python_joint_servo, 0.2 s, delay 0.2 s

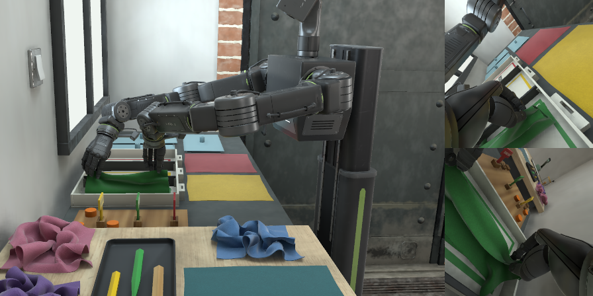R joints 71 21 -75 59 87 -48 -55, 678 -60 63, 34 -6 -94, 22 98 2, 0, tips 13 28 104, 21 38 104, 2 37 105, -10 38 102, -23 40 91. L joints 84 24 -97 86 113 -52 -48, 494 -28 81, 0 -2 -100, 15 99 -2, 0, tips 13 -36 103, 18 -47 106, 4 -44 105, -11 -40 102, -23 -42 92. Torso joints 682. Base. Camera 681 1340 501, -26 -93 -25, -97 26 3
right.servo_j([1.248, 0.367, -1.312, 1.023, 1.524, -0.831, -0.956])
right.gripper.move(0.000)
right.move_thumb(0.013, 0.028, 0.104)
right.move_index(0.021, 0.038, 0.104)
right.move_middle(0.002, 0.037, 0.105)
right.move_ring(-0.010, 0.038, 0.102)
right.move_little(-0.023, 0.040, 0.091)
left.servo_j([1.463, 0.424, -1.686, 1.501, 1.964, -0.901, -0.839])
left.gripper.move(0.000)
left.move_thumb(0.013, -0.036, 0.103)
left.move_index(0.018, -0.047, 0.106)
left.move_middle(0.004, -0.044, 0.105)
left.move_ring(-0.011, -0.040, 0.102)
left.move_little(-0.023, -0.042, 0.092)
torso.move(0.682)
base.move(0.000, 0.000, 0.000)

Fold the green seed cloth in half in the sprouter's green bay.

right.servo_j([1.235, 0.332, -1.315, 0.985, 1.515, -0.813, -0.965])
right.move_thumb(0.014, 0.042, 0.099)
right.move_index(0.017, 0.030, 0.101)
right.move_middle(0.004, 0.034, 0.103)
right.move_ring(-0.010, 0.039, 0.102)
right.move_little(-0.023, 0.041, 0.092)
left.servo_j([1.428, 0.456, -1.684, 1.492, 1.960, -0.901, -0.891])
left.move_thumb(0.014, -0.048, 0.098)
left.move_index(0.017, -0.039, 0.102)
left.move_middle(0.003, -0.041, 0.104)
